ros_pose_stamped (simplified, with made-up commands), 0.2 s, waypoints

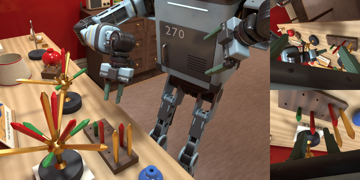R 455 -68 205, 39 12 -91, -36 93 -3, 36. L 276 187 401, -14 -69 -71, 64 49 -59, 110. Base. Camera 921 436 697, -64 -54 -55, -66 75 2
right_pose: {position: {x: 0.4546, y: -0.0684, z: 0.2048}, orientation: {x: -0.181, y: 0.961, z: 0.022, w: 0.209}}
right_gripper: {position: 0.0356}
left_pose: {position: {x: 0.2763, y: 0.1870, z: 0.4006}, orientation: {x: 0.345, y: 0.859, z: -0.372, w: 0.070}}
left_gripper: {position: 0.1100}
base: {forward: 0.0000, left: 0.0000, turn_left: 0.000}

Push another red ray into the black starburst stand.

right_pose: {position: {x: 0.4513, y: -0.0231, z: 0.1834}, orientation: {x: -0.146, y: 0.957, z: 0.033, w: 0.248}}
left_pose: {position: {x: 0.2764, y: 0.1871, z: 0.4005}, orientation: {x: 0.345, y: 0.859, z: -0.372, w: 0.070}}
